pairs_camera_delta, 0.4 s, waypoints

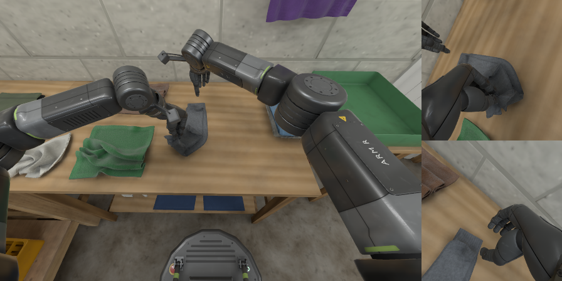R -55 -212 635, 0 59 81, -6 -81 59, 41, tips 15 19 125, 21 75 125, 4 74 125, -13 74 121, -27 77 109. L -116 -17 526, -13 71 70, -60 50 -62, 0, tips 15 -42 125, 22 -53 127, 2 -48 124, -12 -47 122, -27 -49 109. Base. Head 0 46. Camera 1272, 0 -59 -81

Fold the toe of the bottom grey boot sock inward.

R: position x=+0 y=+0 z=+0 grip=-1 thumb thumb_x=+0 thumb_y=+0 thumb_z=+0 index index_x=+0 index_y=+1 index_z=+0 middle middle_x=+0 middle_y=+0 middle_z=+0 ring ring_x=+0 ring_y=+0 ring_z=+0 little little_x=+0 little_y=+0 little_z=+0 | L: position x=+8 y=-6 z=+7 rotation rx=-1.6 ry=-1.8 rz=-0.4 thumb thumb_x=+5 thumb_y=-43 thumb_z=-25 index index_x=-4 index_y=+27 index_z=-14 middle middle_x=+3 middle_y=+9 middle_z=-5 ring ring_x=+0 ring_y=-1 ring_z=+0 little little_x=+0 little_y=-1 little_z=+0 | base forward=+0 left=+0 turn_left=+0.0 | head pan=-0.2 tilt=+0.0
